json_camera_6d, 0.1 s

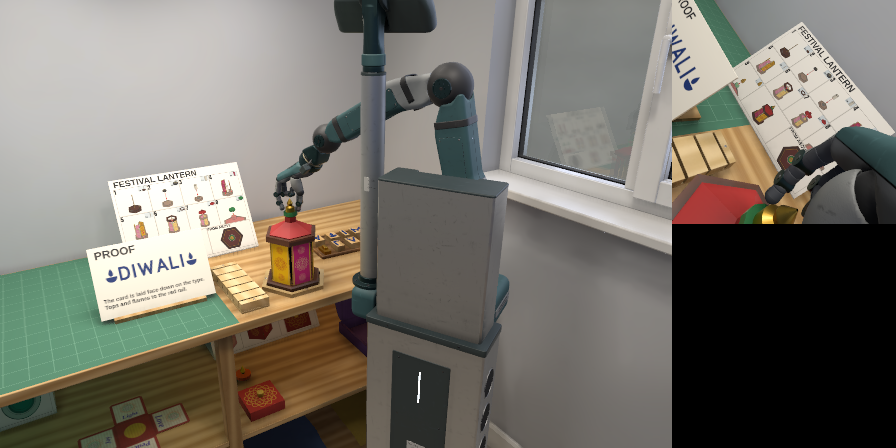R -129 -50 1473, -2 92 39, -83 -23 51, 14, tips 5 27 125, 25 67 125, 7 45 69. Base. Camera 729, -1 -93 -37
{"arm": {"position": [-0.129, -0.050, 1.473], "rotation": [-0.559, 0.312, -0.768, -0.829, -0.232, 0.509], "gripper": 0.014, "thumb": [0.005, 0.027, 0.125], "index": [0.025, 0.067, 0.125], "middle": [0.007, 0.045, 0.069]}, "base": [0.000, 0.000, 0.000]}

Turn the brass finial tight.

{"arm": {"position": [-0.129, -0.050, 1.473], "rotation": [-0.558, 0.311, -0.769, -0.829, -0.232, 0.508], "gripper": 0.003, "thumb": [-0.001, 0.036, 0.124], "index": [0.030, 0.059, 0.124], "middle": [0.007, 0.045, 0.069]}, "base": [0.000, 0.000, 0.000]}
